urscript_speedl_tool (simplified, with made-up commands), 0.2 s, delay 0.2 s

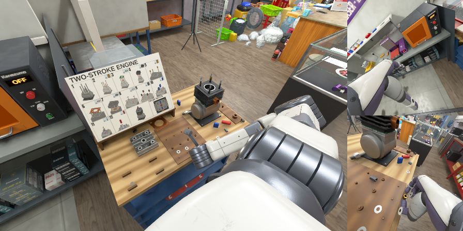R 138 673 394, -19 93 30, 84 0 54, 12, tips 17 28 107, 18 66 108, 6 43 74, -10 40 66, -22 39 60. L -575 171 -157, 0 100 0, 70 0 -72, 96, tips 15 12 123, 21 -106 124, 4 -106 125, -13 -107 122, -28 -104 102. Base. Head -44 47. Camera 687, 0 73 68, 100 0 0

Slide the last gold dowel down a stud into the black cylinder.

right: speedl(in_tool([-0.003, 0.000, 0.013, 0.00, 0.00, 0.00]), a=5)
right: rq_move(224)
right: set_thumb([0.000, 0.000, 0.000])
right: set_index([0.000, 0.000, 0.000])
right: set_middle([0.000, 0.000, 0.000])
right: set_ring([0.000, 0.000, 0.000])
right: set_little([0.000, 0.000, 0.000])
left: speedl(in_tool([0.000, 0.000, 0.000, 0.00, 0.00, 0.00]), a=5)
left: rq_move(0)
left: set_thumb([0.000, 0.000, 0.000])
left: set_index([0.000, 0.000, 0.000])
left: set_middle([0.000, 0.000, 0.000])
left: set_ring([0.000, 0.000, 0.000])
left: set_little([0.000, 0.000, 0.000])
set_base([0.000, 0.000, 0.00])
set_head([0.00, 0.00])
